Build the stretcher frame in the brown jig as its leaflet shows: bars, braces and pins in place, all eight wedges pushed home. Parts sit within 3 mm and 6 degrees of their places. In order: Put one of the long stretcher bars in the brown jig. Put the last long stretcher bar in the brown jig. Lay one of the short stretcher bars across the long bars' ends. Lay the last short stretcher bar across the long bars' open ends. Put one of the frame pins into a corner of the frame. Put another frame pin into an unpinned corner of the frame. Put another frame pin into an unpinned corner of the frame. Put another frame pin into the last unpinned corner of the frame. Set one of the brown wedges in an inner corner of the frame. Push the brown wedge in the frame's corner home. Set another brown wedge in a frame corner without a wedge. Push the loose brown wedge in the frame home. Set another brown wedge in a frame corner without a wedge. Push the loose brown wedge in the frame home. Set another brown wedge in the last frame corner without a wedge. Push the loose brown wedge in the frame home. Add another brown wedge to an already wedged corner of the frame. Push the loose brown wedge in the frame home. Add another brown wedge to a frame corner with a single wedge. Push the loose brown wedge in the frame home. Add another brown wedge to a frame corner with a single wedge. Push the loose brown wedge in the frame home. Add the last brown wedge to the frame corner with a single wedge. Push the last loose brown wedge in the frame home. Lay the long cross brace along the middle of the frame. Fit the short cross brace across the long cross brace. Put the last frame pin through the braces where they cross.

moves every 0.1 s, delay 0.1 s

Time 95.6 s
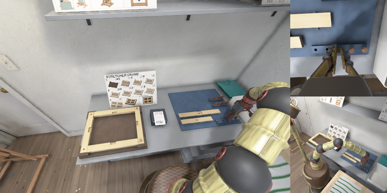C548 R665688362500600500599500513012e602565298

R499484499
R497470499
R485464500
R470468500
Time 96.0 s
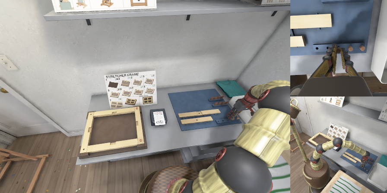C549 R664681362500600500599500513012e598560296

R455472501
R444475501
R438478501
R437479500
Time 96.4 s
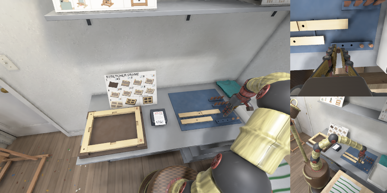C548 R644669363501600500599499513012e583549290

R438482500
R437485501
R436488501
R435490501
